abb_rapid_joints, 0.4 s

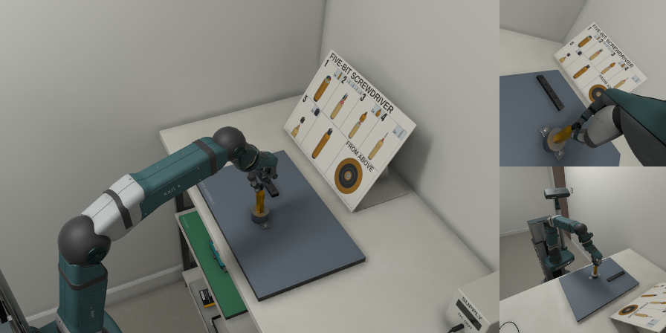R joints -5 5 82 56 0, 586 60 140, 0 0 -100, 100 8 0, 2, tips 15 35 125, 16 60 125, 7 45 70. Torso joints 322. Camera 4 -702 1068, 43 60 -67, 82 -57 1
MoveAbsJ [-4.9,4.6,82.2,56.3,0.1], vmax, fine, tool0;
g_MoveTo 2.1;
Set_thumb [15.3,35.0,124.7];
Set_index [16.4,59.5,125.5];
Set_middle [6.7,44.7,69.6];
Set_torso [322.1];

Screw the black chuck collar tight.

g_MoveTo 9.7;
Set_thumb [15.0,30.1,124.6];
Set_index [15.2,65.0,125.6];
Set_middle [6.7,44.7,68.8];
